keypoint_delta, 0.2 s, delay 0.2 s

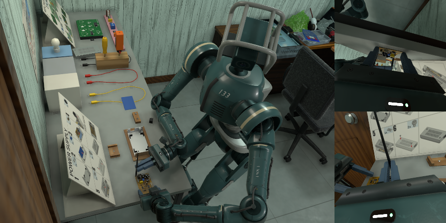R 8 1068 721, -86 16 -49, -50 0 87, 6. L 55 1114 641, -27 62 74, -94 0 -34, 61. Base. Camera 1129, 9 70 70, 99 -12 0

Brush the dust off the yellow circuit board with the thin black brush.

R500501499497502505503502495 L500500500509500504490501497 B500500500
